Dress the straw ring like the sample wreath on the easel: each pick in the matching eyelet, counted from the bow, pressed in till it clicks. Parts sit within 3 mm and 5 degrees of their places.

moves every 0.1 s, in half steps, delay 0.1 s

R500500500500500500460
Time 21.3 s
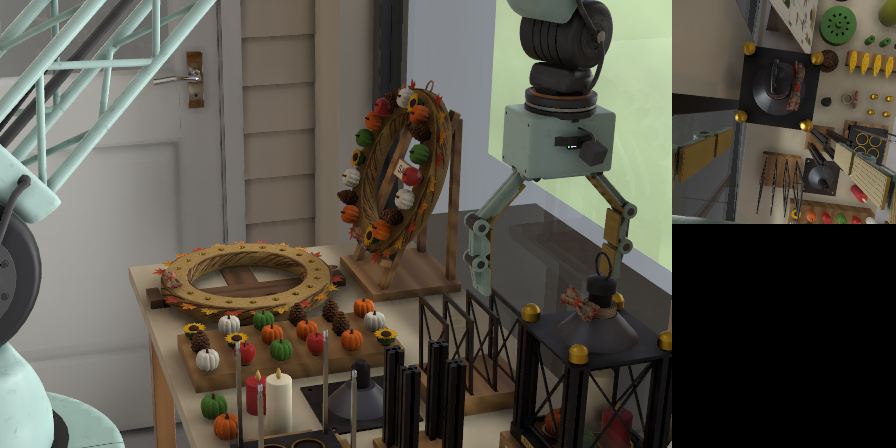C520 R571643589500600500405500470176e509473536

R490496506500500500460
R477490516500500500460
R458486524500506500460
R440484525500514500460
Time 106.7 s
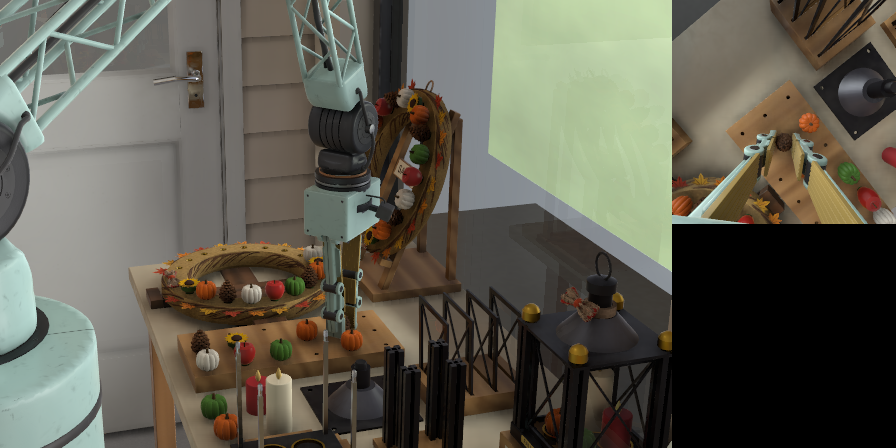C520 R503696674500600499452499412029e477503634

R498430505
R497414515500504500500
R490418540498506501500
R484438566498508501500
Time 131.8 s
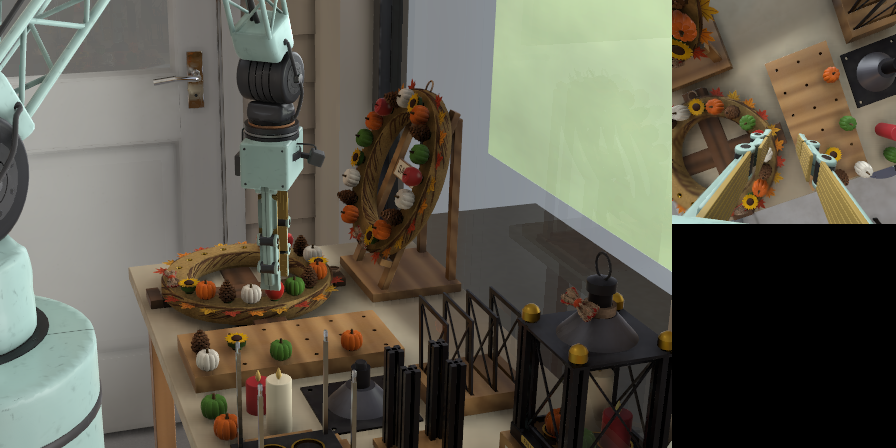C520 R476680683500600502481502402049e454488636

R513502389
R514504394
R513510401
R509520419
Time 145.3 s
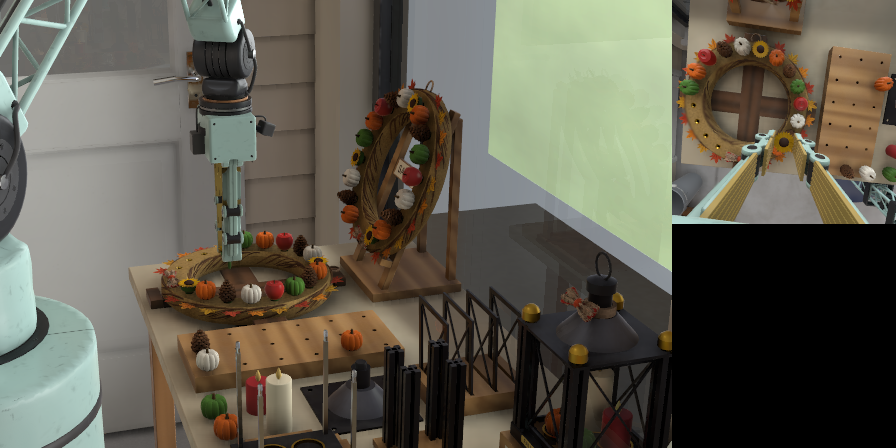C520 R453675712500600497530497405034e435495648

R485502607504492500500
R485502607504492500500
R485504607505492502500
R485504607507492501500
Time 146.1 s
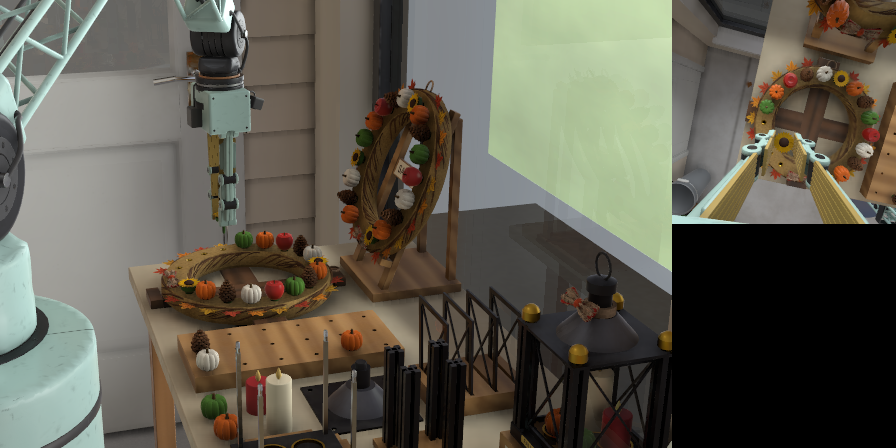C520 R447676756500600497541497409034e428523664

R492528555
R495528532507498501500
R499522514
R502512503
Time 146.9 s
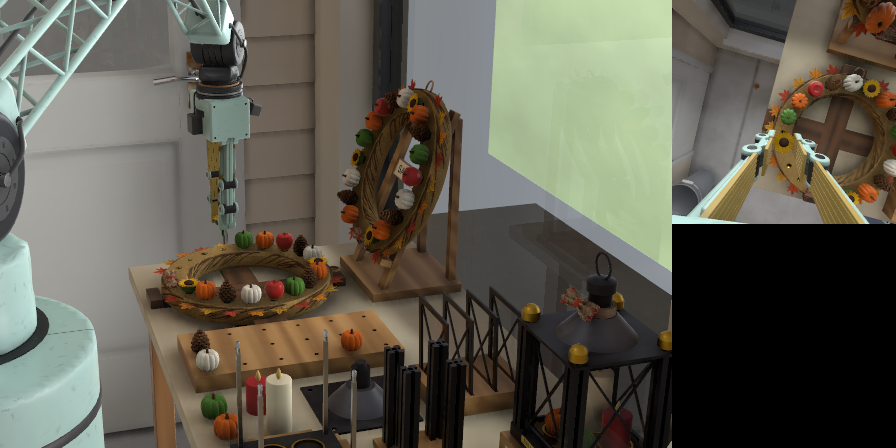C520 R445682764500600499542500409034e427533668

R500514500
R499528503
R499538503
R500538500
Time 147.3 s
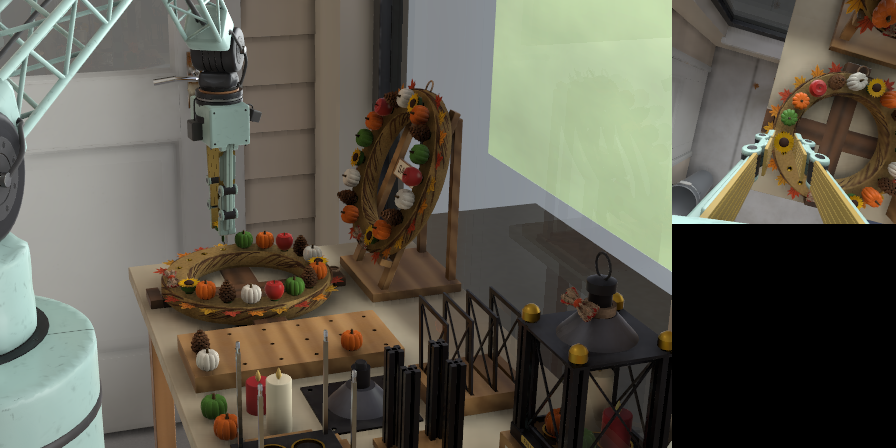C520 R445687765500600499542499409034e427537669

R502534499
R500528500
R500524500
R500524500
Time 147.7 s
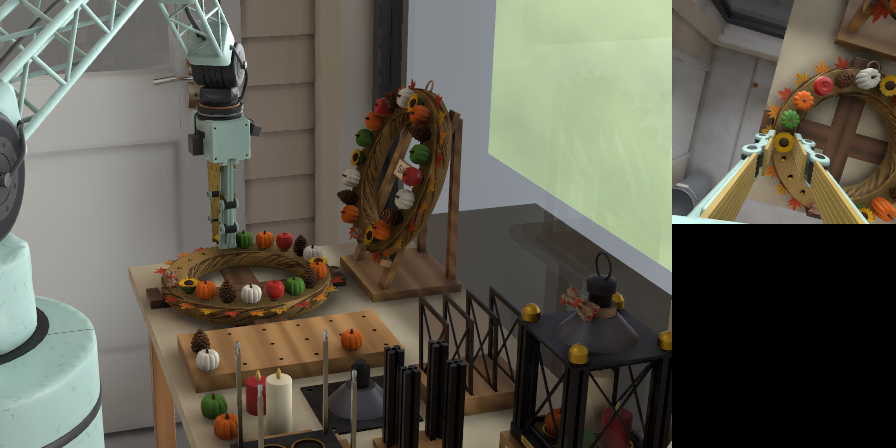C520 R445693765500600499542499409034e428541670

R500522500
R500524500
hold
R502526499
hold
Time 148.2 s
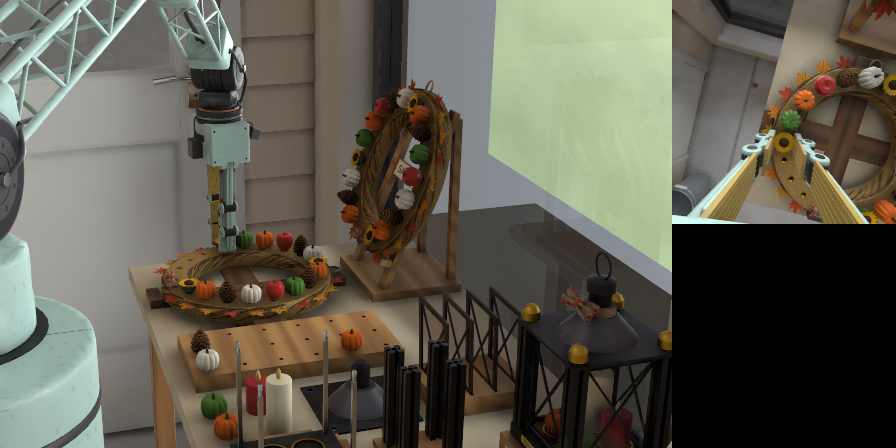C520 R445694765500600499542499409034e427542670

hold
R502518499
R502510499500500500514
hold
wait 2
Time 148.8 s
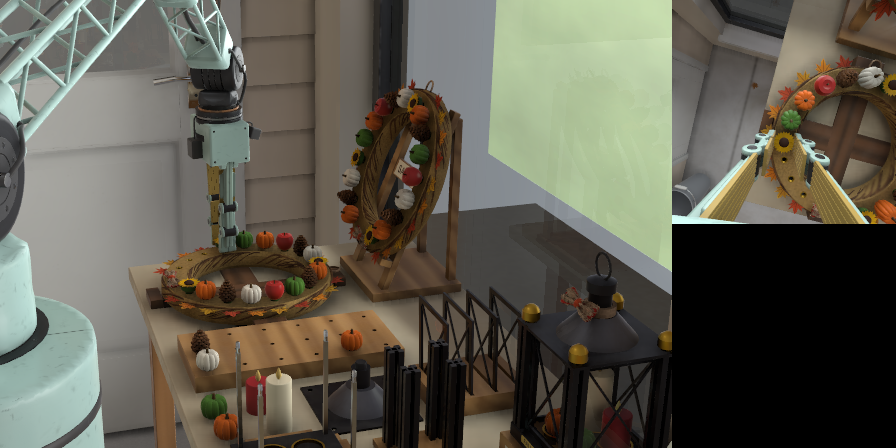C520 R445694765500600499542499409039e427542670

R500500500
hold
hold
hold
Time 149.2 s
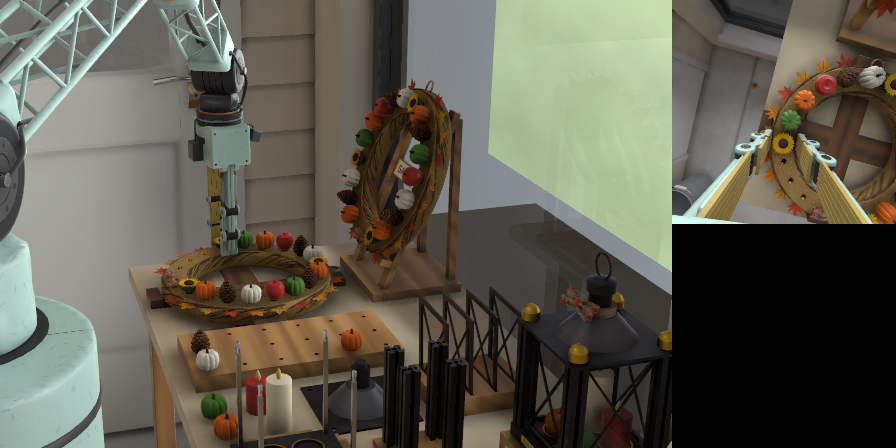C520 R445695765500600499542499409048e428542670

R500480500
R500460500
R500442491500504500500
R500442475500510500500
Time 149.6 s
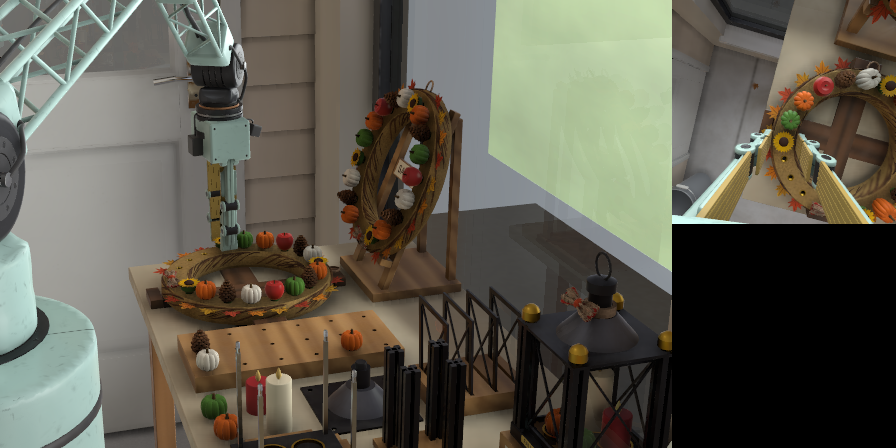C520 R445689764500600500542500409048e427536669

R503452448498522501500
R504468422498532501500
R505488407498536501500
R504494401498538501500
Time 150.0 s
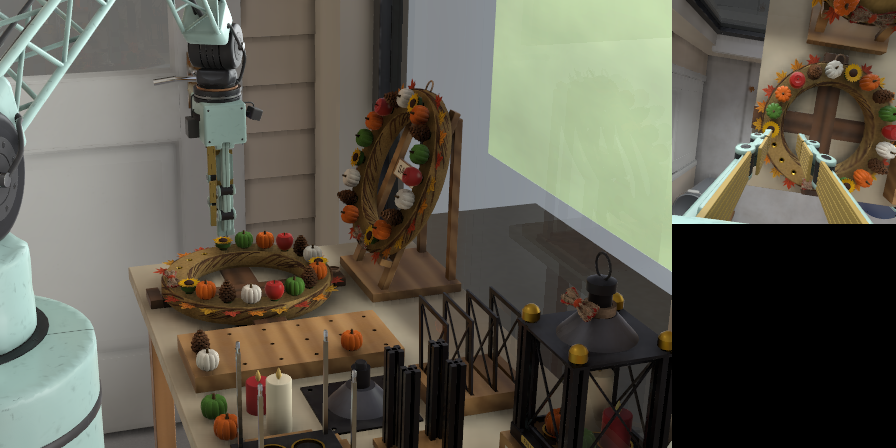C520 R446681752500600501525501403048e428518662

R504498401496538500500
R504500401496538500500
R503500400496538500500
R503500400494538501500
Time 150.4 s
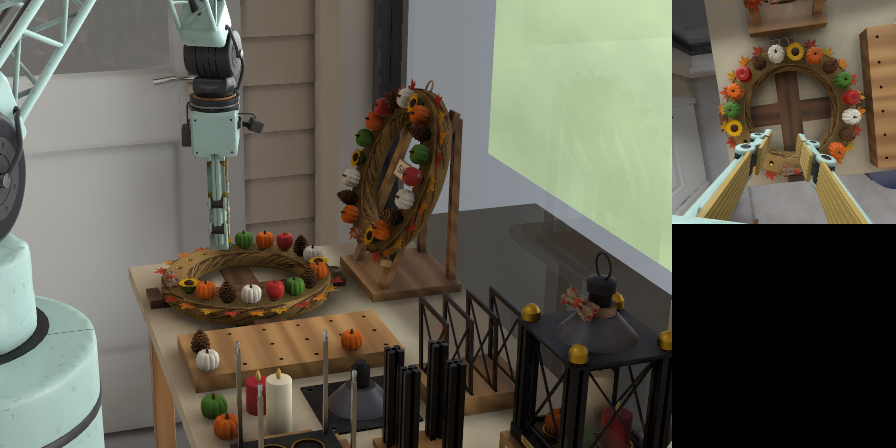C520 R447680731500600502497502400048e430504654

R504500401494538501500
R504500401494538501500
R504498401496538500500
R504500401496538500500
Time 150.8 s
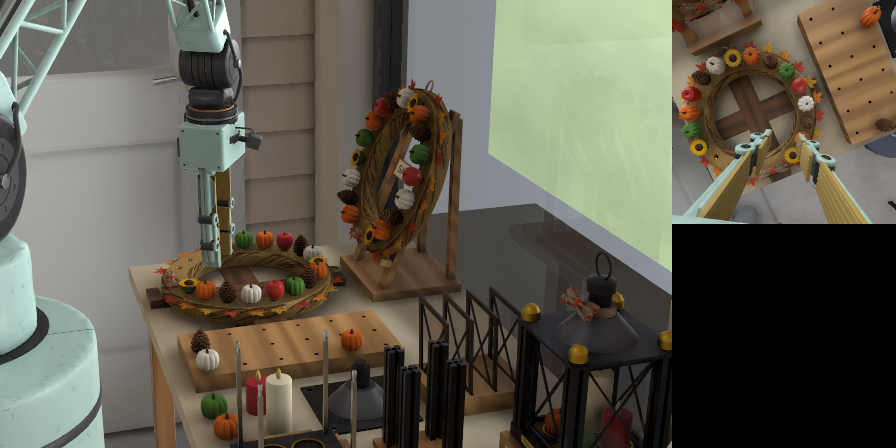C520 R448680709500600501469501405048e433494647

R504502401496538500500
R504500401496538500500
R504500401496536500500
R504500401497536502500
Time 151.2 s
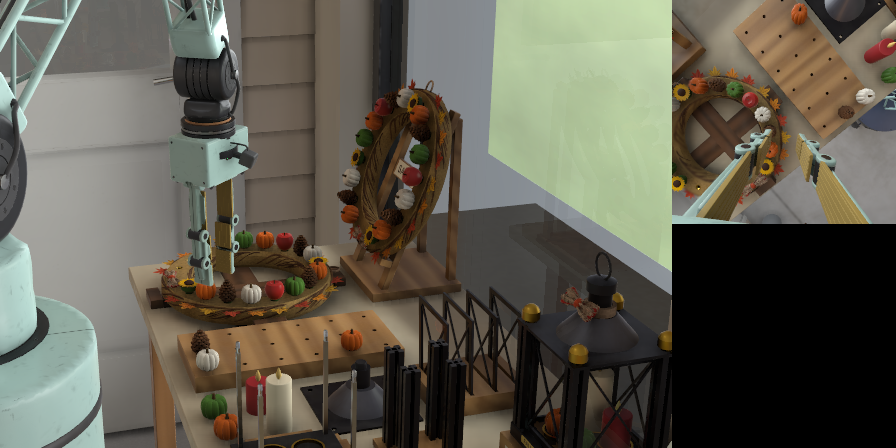C520 R449680688501600501443502418048e435486641

R505500403497538502500
R504500401494538501500
R504500401494538501500
R505502403496536500500
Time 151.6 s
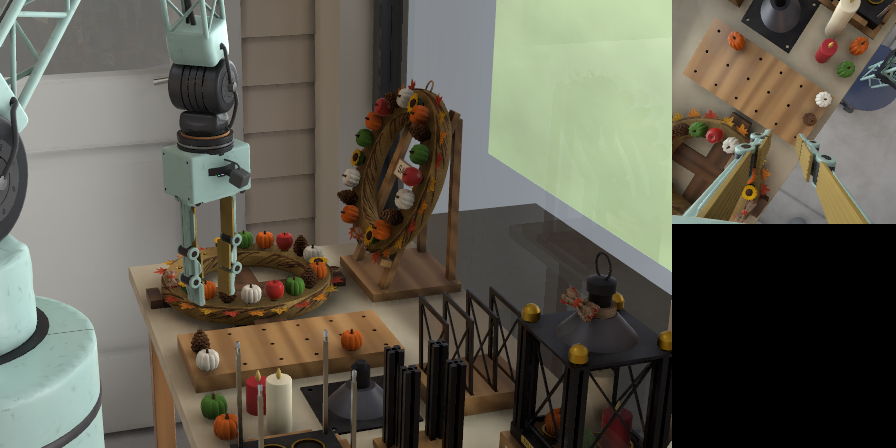C520 R450679667500600501422501437048e440481635

R504506406496536500500
R504510413496534500500
R502518430497528502500
R501526449497520502500
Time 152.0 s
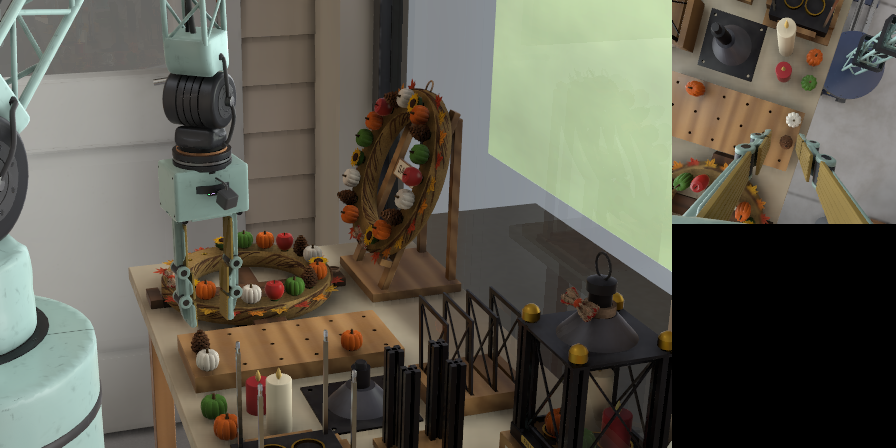C520 R450681647500600501409501459048e445480633

R500526472497512502500
R499522487
R501512493498502501500
hold
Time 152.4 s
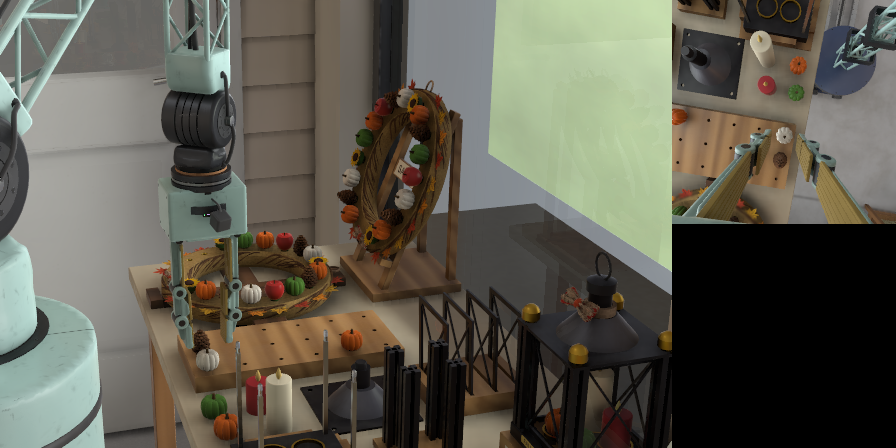C520 R450686641500600500406500467048e448484635

hold
hold
R499514503
R499530503
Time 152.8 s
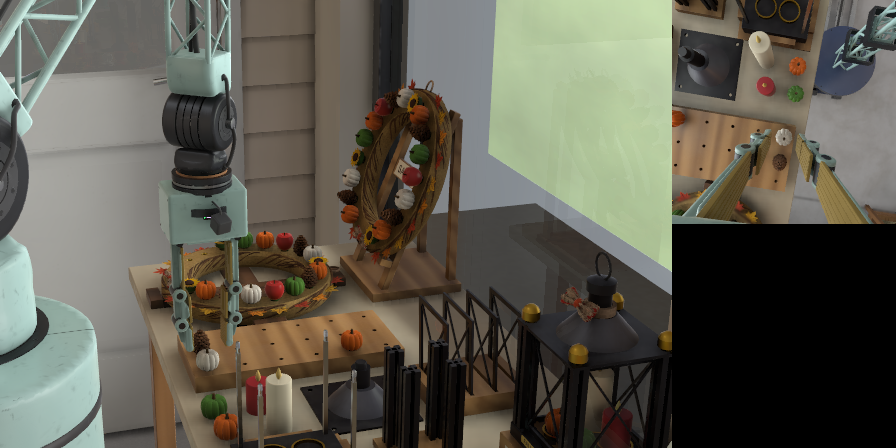C520 R451686641500600500406500467048e448485636

R499540503
R501540502500500500460
R501532502502500499460
R500522500500500500460
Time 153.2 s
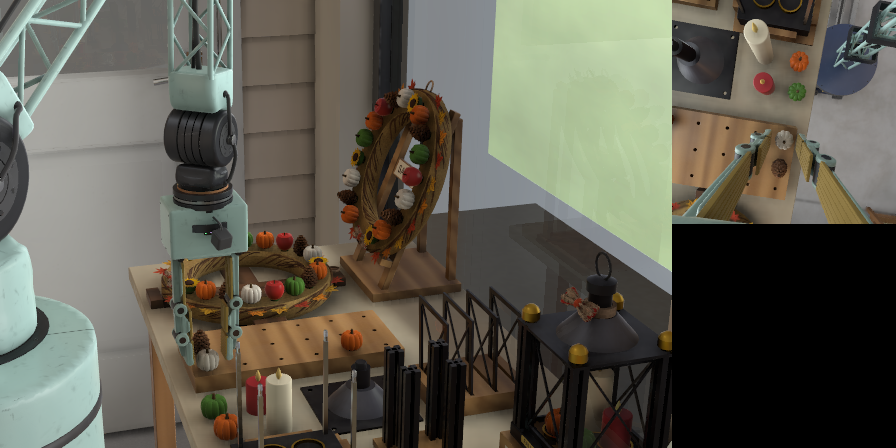C520 R451695642500600499406499467044e450493641

R499508498500500500460
R500502500502500499490
R500502500500500500490
R500502500500500500490
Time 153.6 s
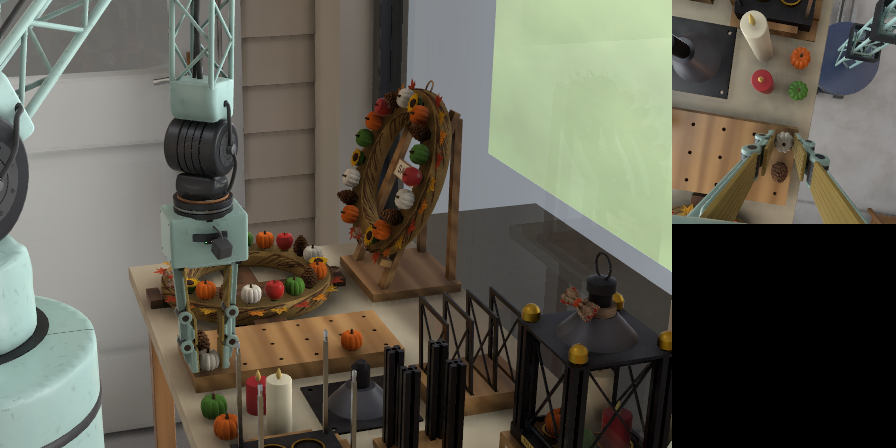C520 R451696642500600500406500467035e450493641

hold
hold
hold
hold
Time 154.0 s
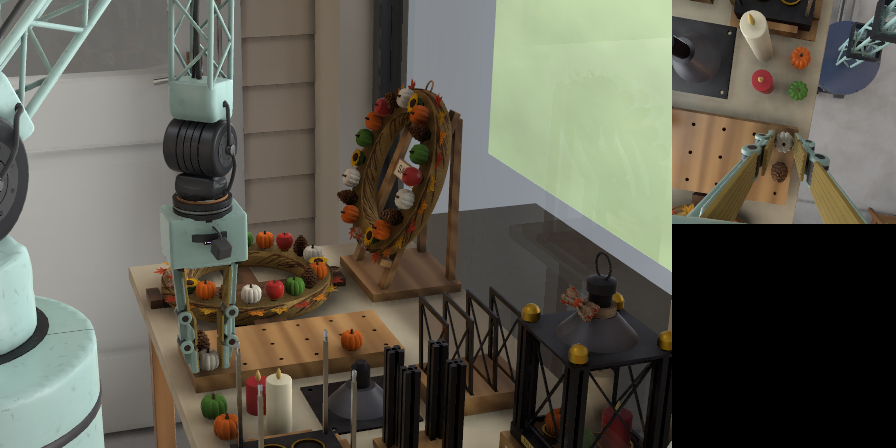C520 R451696642500600500406500467034e450493641

R500484500
R500464500
R498436505500502500500
R498420513498506501500
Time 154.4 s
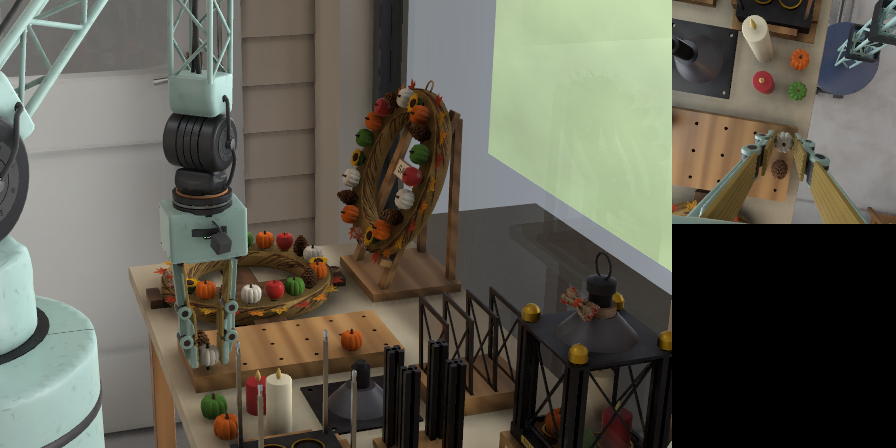C520 R451689642500600500405500468034e448486637

R495422532498514501500
R495434556498522501500
R492460583497526499500
R489484598499528498500
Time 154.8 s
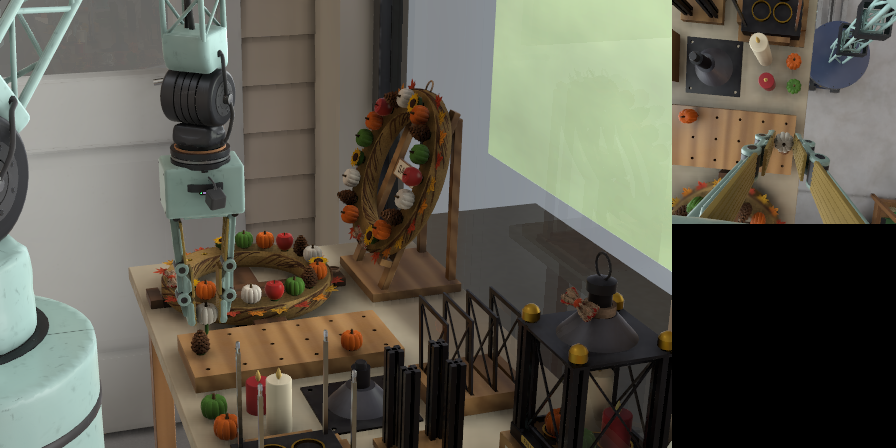C520 R450675650500600499402500479034e441475630

R487500608502530499500
R487502608503530501500
R485500607504528500500
R486502609504528500500
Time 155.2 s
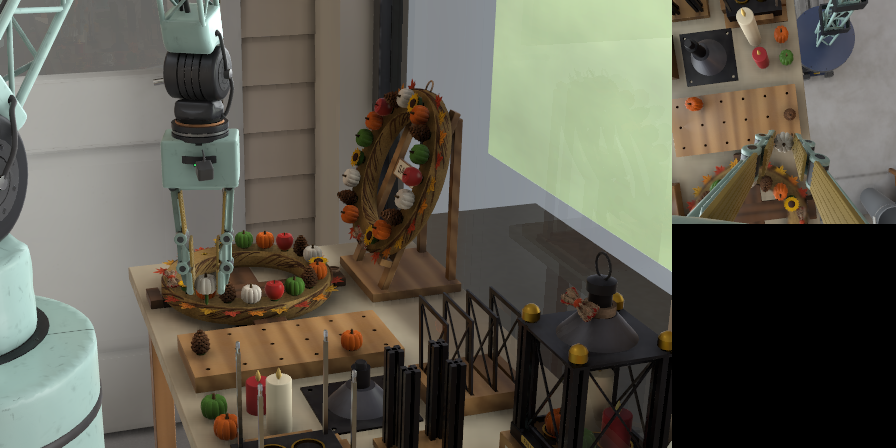C520 R447674673500600497400500501034e434480637

R487502608504528500500
R487504608504528500500
R486504609504530500500
R487502606504530500500
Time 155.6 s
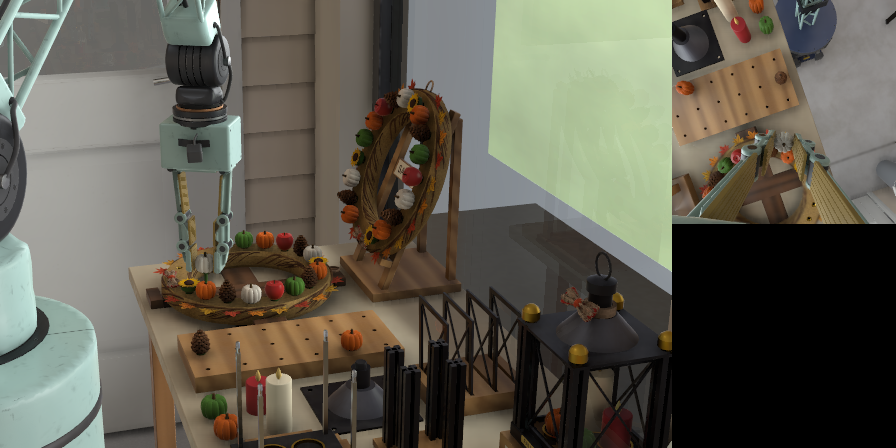C520 R444675696500600497403501522034e430488644

R489502607506528499500
R486502606507528501500
R487502608504528500500
R487502608504528500500
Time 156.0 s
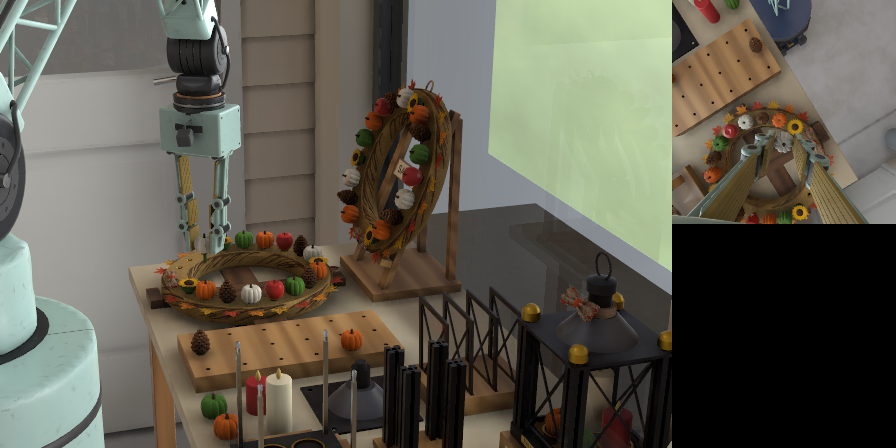C520 R441675719500600497410501543034e426498652

R487504608504528500500
R487504606506528499500
R488508601506528499500
R490512595506526499500
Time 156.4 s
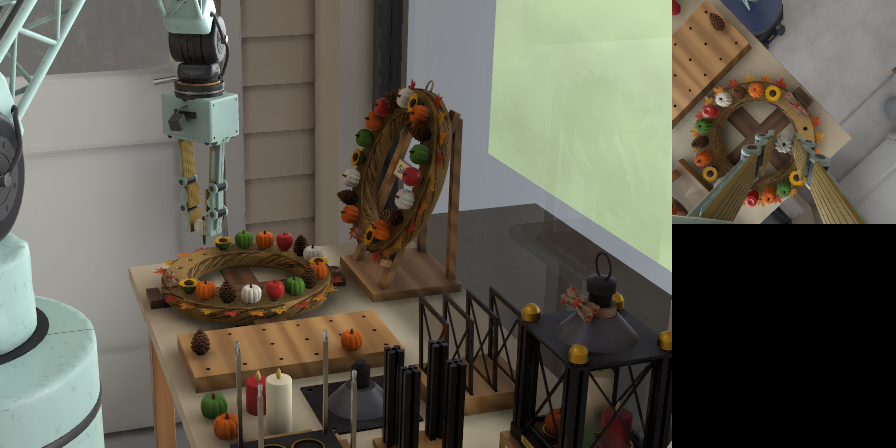C520 R439675742500600497421502561034e423512660

R492520580504520500500
R492526559504516500500
R496528537507510501500
R498522517
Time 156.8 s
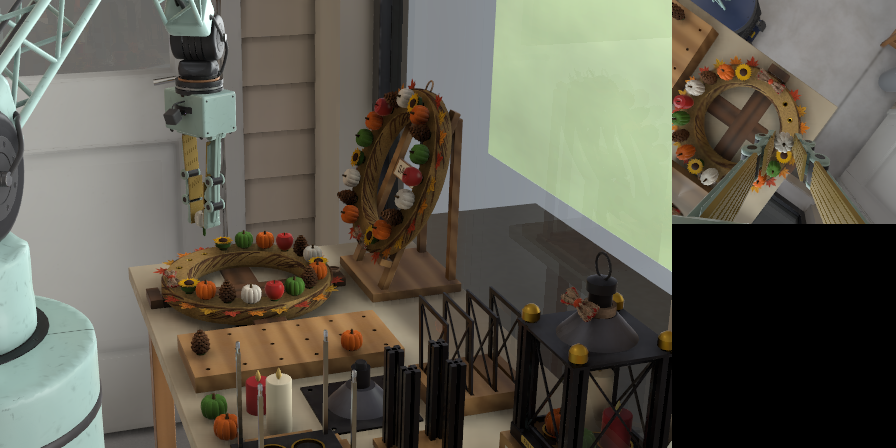C520 R437679757500600497431502572034e422525666

R500514504504502500500
hold
R502502499500500500500
hold
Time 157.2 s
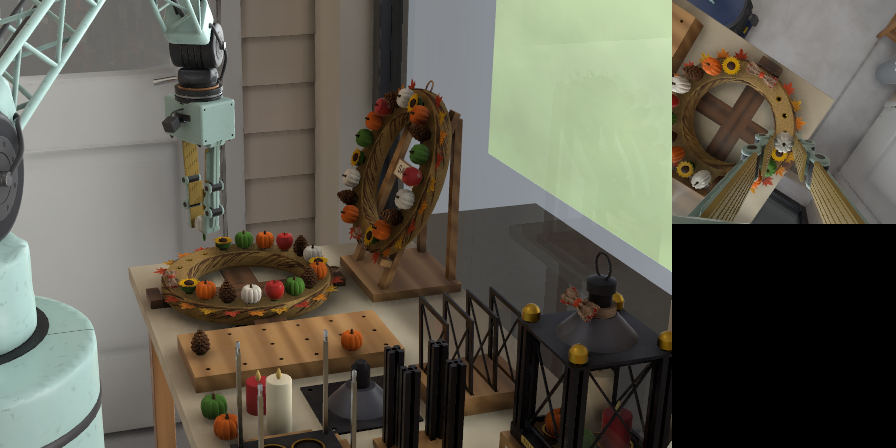C520 R437682758500600500432500573034e422525666

hold
R498512501
R498528501
R500538500
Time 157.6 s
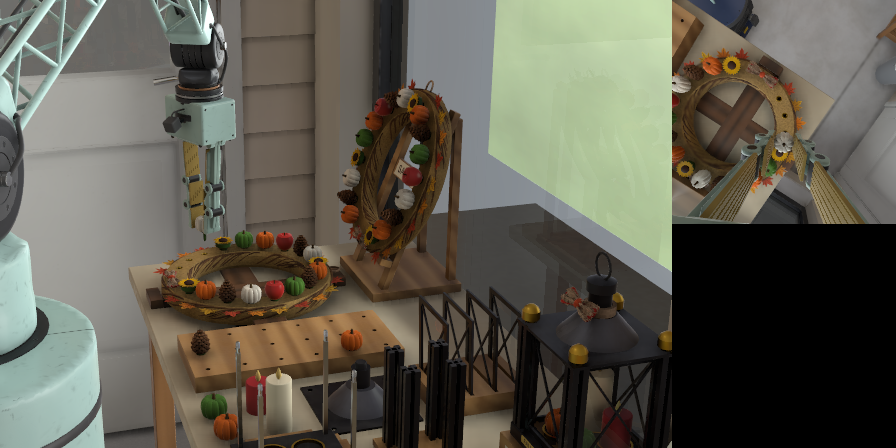C520 R437683758500600499432501573034e422528667

R500538500
R500530500
R500530500
R502526499
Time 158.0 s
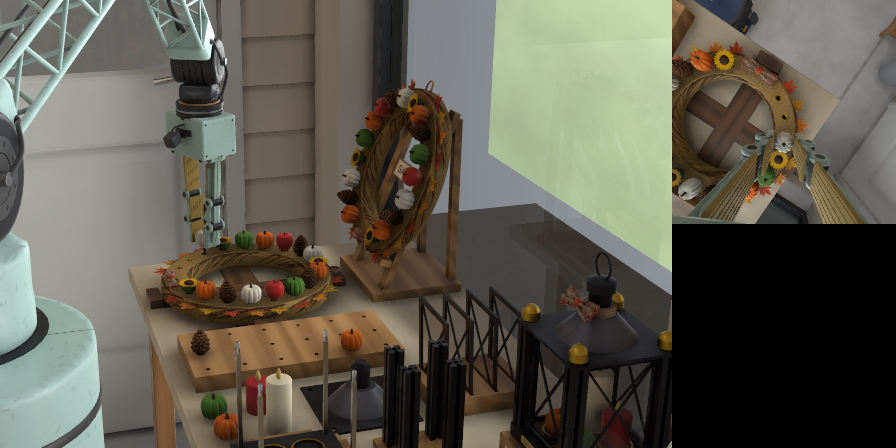C520 R437691759500600499432500573035e423532668

R502524499
R502522499
R502522499
R502524499
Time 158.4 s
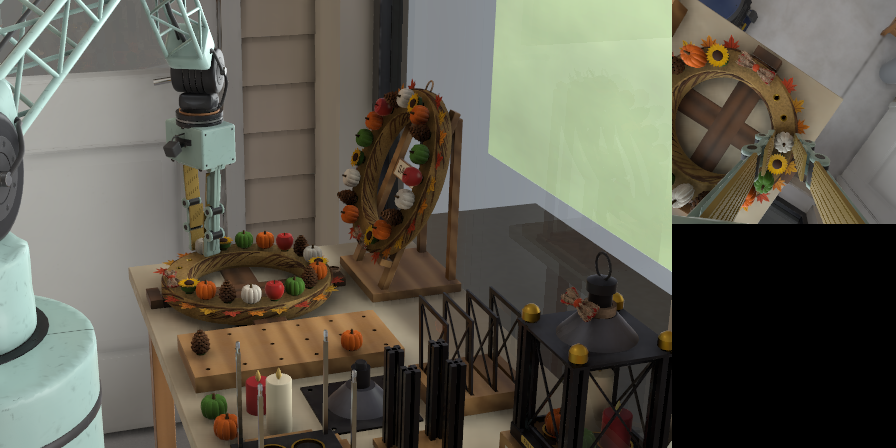C520 R436694759500600499432500573034e423535669

hold
hold
R503516498
R503510498500500500514
hold
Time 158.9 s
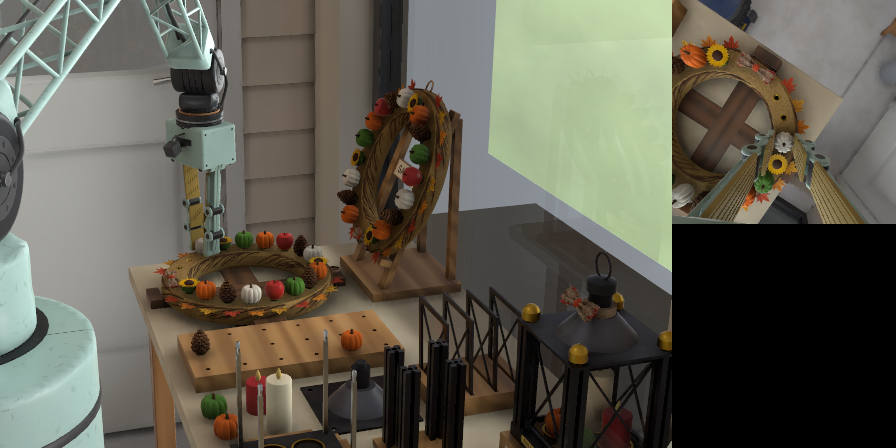C520 R436694759500600499432501573034e423534669

hold
R502508499
hold
hold
R500500500
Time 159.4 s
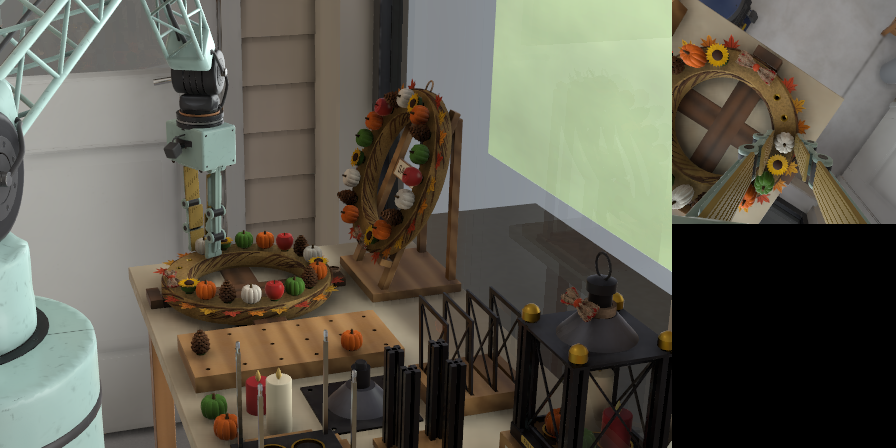C520 R437695758500600499432501573049e423535669

hold
R500500500
hold
hold
R500480500
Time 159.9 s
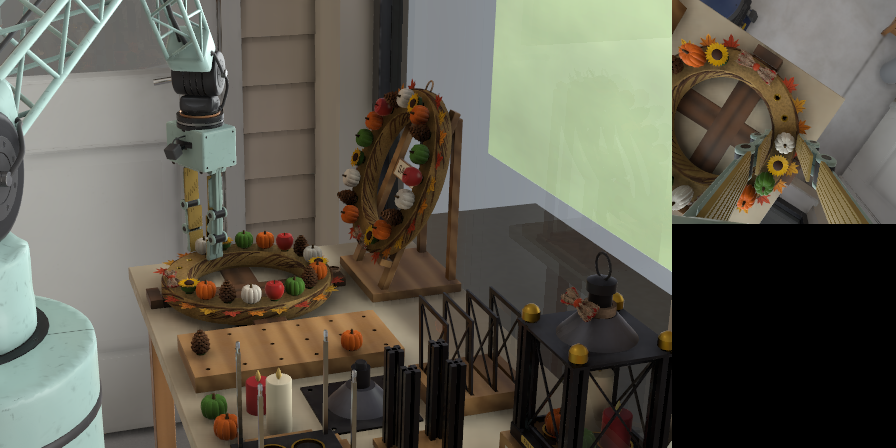C520 R437695758500600499432501573049e423535669

R501460497
R501440490
R501440474
R506454441498498501500
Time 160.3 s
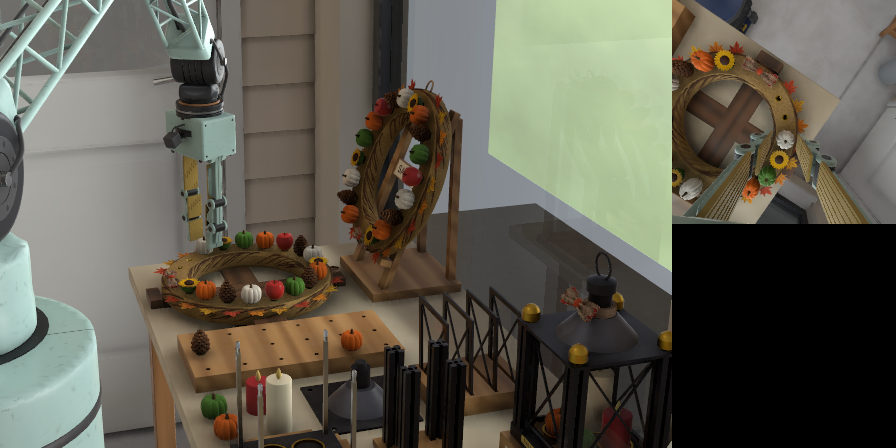C520 R437684756500600500432500573049e422525666

R509472410
R511488393498498501500
R509494389497496499500
R510498387496496500500
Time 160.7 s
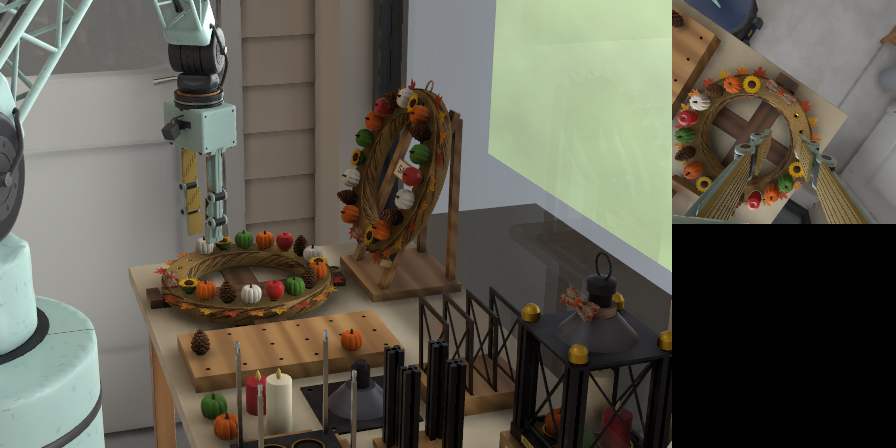C520 R439680738500600501430499572049e425507657

R510500387496496500500
R512500387
R511500388494496501500
R511500388
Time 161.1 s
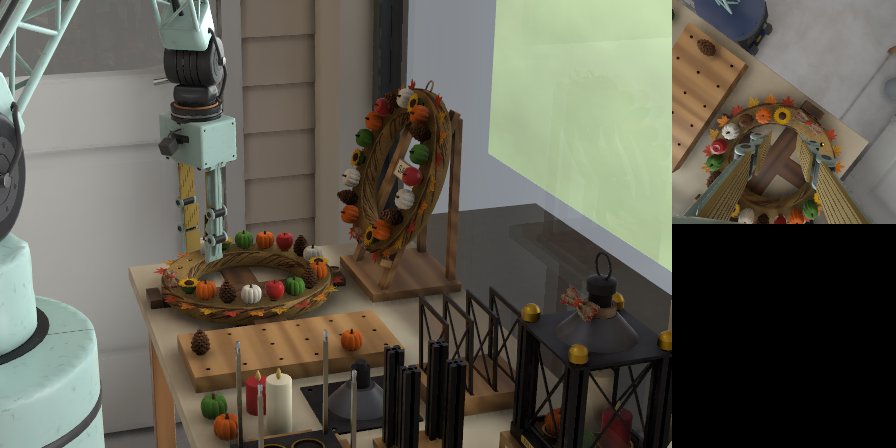C520 R441680714500600502428499570049e428495649

R511500388494498501500
R510500387496496500500
R510500387
R511500388496496500500
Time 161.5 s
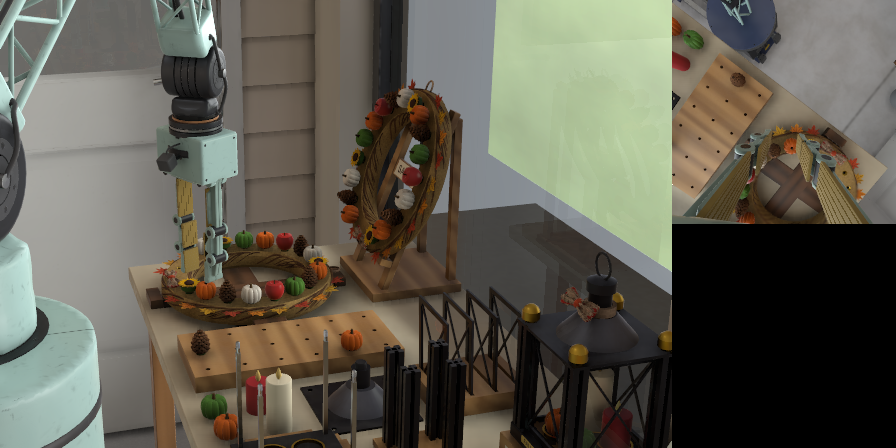C520 R443680690500600502427499568049e432486642

R511502388
R511506393493496499500
R508510401
R506518421496498500500
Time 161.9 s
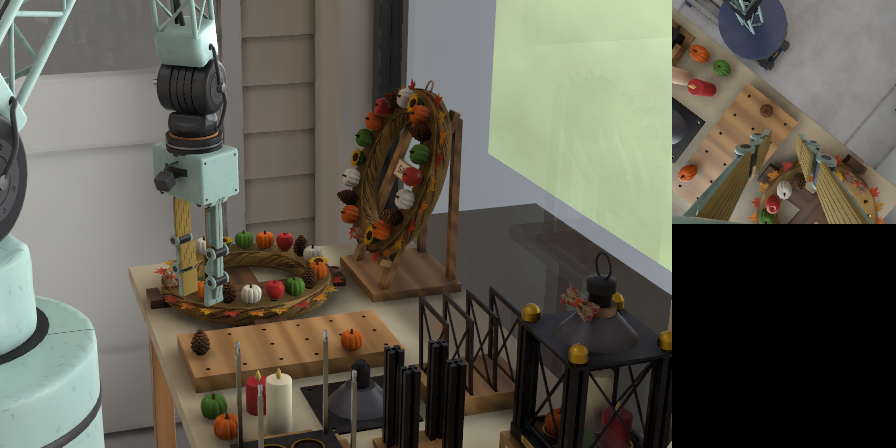C520 R445680666500600501425499566049e437481637

R506526441
R504528466496498500500
R500524484
hold
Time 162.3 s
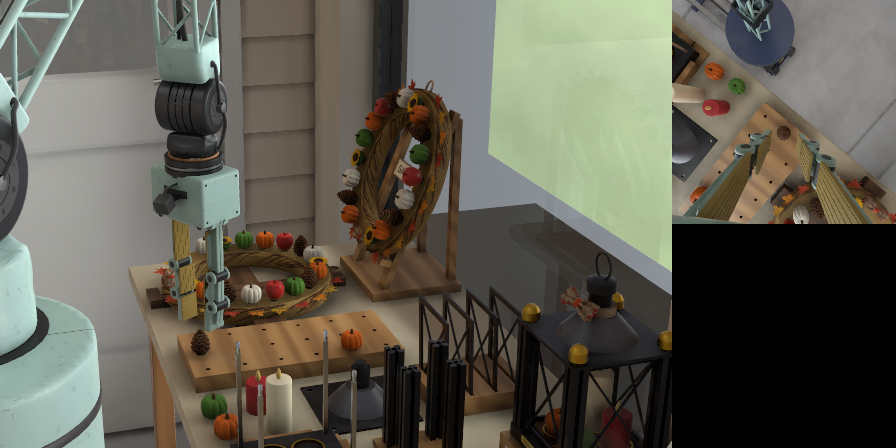C520 R446685655500600500424500565049e440484638

hold
R500500500
hold
hold
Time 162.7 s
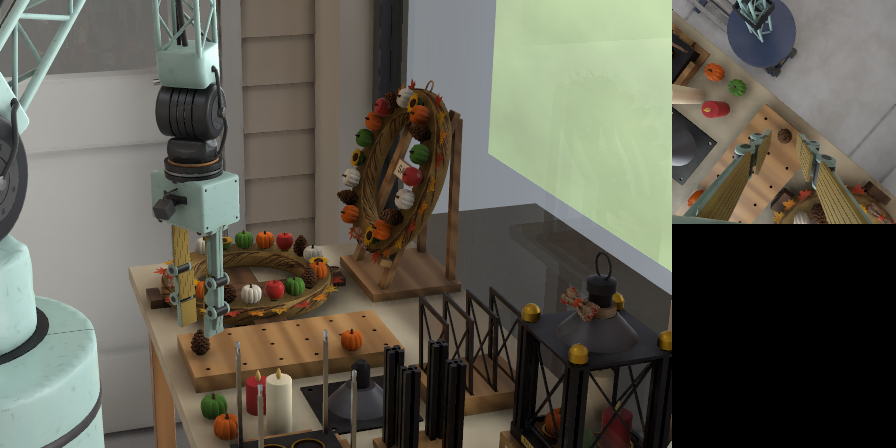C520 R446686655500600499424500565049e440485639

hold
R499514503
R499530503
R499542503
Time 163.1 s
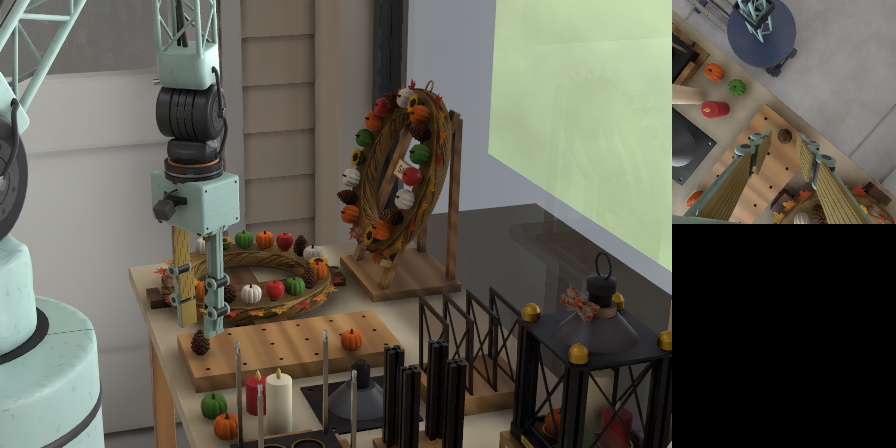C520 R446688655500600499424501565049e441488641

R501540502500500500460
R500532500500500500460
R500520500502500499460
R499508498502500499460
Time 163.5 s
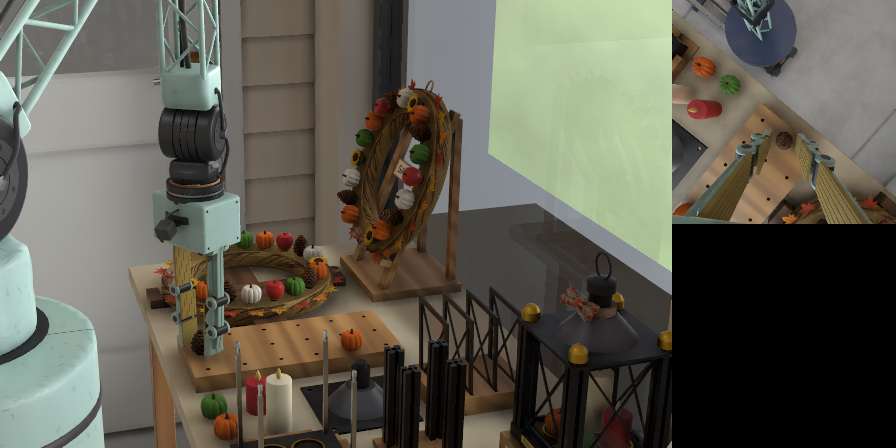C520 R446696656500600499424501565034e442494645

R499502498500500500469
R500502500
hold
hold
